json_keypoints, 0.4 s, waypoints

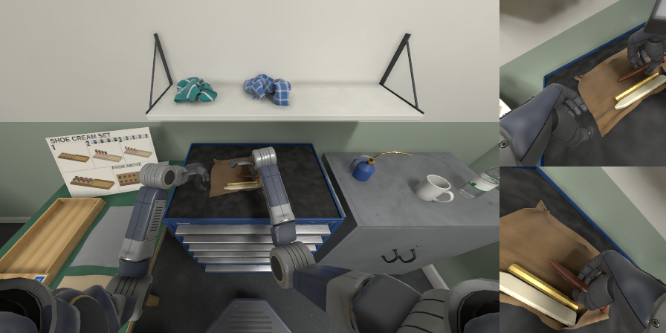R 616 -15 978, 0 0 -100, 99 13 0, 17, tips 17 29 124, 20 62 125, 4 60 125, -13 57 122, -28 57 110. L 534 183 1018, 5 -24 -97, -100 0 -5, 31, tips 15 -24 125, 21 -70 125, 4 -70 125, -12 -70 121, -27 -72 109. Base. Head 0 46. Camera 115 1 1549, 70 0 -72, 0 -100 0
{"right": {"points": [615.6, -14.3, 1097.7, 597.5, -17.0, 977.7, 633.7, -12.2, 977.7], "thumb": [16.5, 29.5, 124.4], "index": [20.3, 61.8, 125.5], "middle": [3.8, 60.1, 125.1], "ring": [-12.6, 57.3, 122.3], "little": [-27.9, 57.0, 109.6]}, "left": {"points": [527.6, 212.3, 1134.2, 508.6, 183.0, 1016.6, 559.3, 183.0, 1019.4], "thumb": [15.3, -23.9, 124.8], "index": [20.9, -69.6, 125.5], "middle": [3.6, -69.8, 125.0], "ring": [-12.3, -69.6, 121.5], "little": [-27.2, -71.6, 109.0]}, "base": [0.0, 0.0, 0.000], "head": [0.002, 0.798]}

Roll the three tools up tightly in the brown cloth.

{"right": {"points": [618.4, -8.4, 1104.0, 607.7, -10.1, 984.0, 629.1, -7.3, 984.0], "thumb": [16.3, 48.6, 118.8], "index": [20.1, 50.8, 121.9], "middle": [4.1, 55.3, 122.9], "ring": [-12.1, 54.0, 121.2], "little": [-27.8, 57.0, 109.6]}, "left": {"points": [527.5, 212.2, 1134.3, 508.5, 183.0, 1016.7, 559.2, 182.9, 1019.5], "thumb": [15.4, -24.0, 124.8], "index": [21.0, -69.8, 125.8], "ring": [-12.3, -69.7, 121.5], "little": [-27.1, -71.6, 109.0]}, "base": [-0.1, 0.0, 0.000]}
